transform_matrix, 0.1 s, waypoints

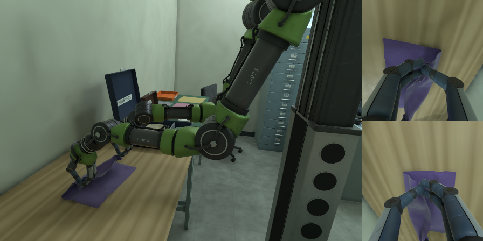R 626 -89 887, 21 -1 -98, -97 13 -21, 0, tips 0 -6 145, 12 3 146, -12 3 146. L 668 150 888, 21 -4 -98, 98 2 21, 0, tips 0 6 141, 12 -6 144, -12 -6 144. Base. Camera 219 775 1356, 15 -94 -31, -98 -17 5
right matrix: -0.129 -0.969 0.209 0.626 -0.992 0.130 -0.009 -0.089 -0.019 -0.209 -0.978 0.887; gripper: 0.000; thumb: 0.000 -0.006 0.145; index: 0.012 0.003 0.146; middle: -0.012 0.003 0.146
left matrix: -0.013 0.977 0.214 0.668 0.999 0.023 -0.045 0.150 -0.049 0.213 -0.976 0.888; gripper: 0.000; thumb: 0.000 0.006 0.141; index: 0.012 -0.006 0.144; middle: -0.012 -0.006 0.144
base: 0.000 0.000 0.000

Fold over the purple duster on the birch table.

right matrix: -0.130 -0.977 0.170 0.608 -0.991 0.131 -0.004 -0.086 -0.018 -0.169 -0.985 0.880; thumb: 0.000 0.024 0.125; index: 0.012 -0.019 0.133; middle: -0.012 -0.022 0.132
left matrix: -0.013 0.978 0.209 0.649 0.999 0.023 -0.044 0.154 -0.048 0.209 -0.977 0.881; gripper: 0.001; thumb: 0.000 -0.014 0.129; index: 0.012 0.012 0.135; middle: -0.012 0.012 0.135
base: 0.000 0.001 0.000
